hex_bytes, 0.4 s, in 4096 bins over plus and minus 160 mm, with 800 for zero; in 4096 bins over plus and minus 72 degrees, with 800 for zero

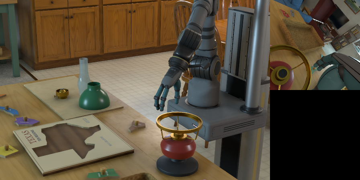R 111 516 1299, -3 100 0, -67 -2 -74, 70, tips 13 -2 105, 18 81 105, 3 81 105. Base. Camera 720, 0 34 94, 100 -1 0

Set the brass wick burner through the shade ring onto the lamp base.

35C7FF81D80380592A207800800800800800800800800800800800800
